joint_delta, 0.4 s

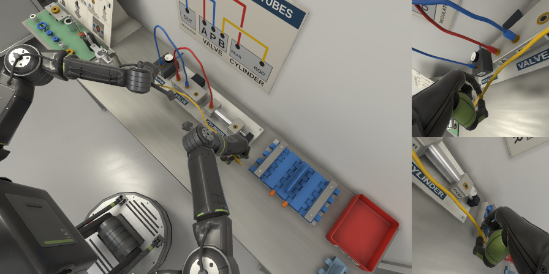R joints 109 31 -114 89 -117 82 -119, 590 -231 72, -8 -42 -90, 99 -14 -2, 2, tips 18 34 106, 19 58 107, 7 45 63, -10 43 56, -22 42 51. L joints 102 24 -104 82 62 -97 72, 582 207 74, -18 37 -91, -91 -42 1, 2, tips 18 -34 106, 20 -57 108, 7 -45 63, -10 -43 56, -22 -42 51. Torso joints 326. Base. Camera 363 -298 789, 28 25 -93, 69 -73 1

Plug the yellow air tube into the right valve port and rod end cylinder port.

R501532551477546470540498t500510495i502490495m500500500r500500500l500500500 L496491560459525488627498t501490495i500509495m500501501r500500500l500500500 B500500500
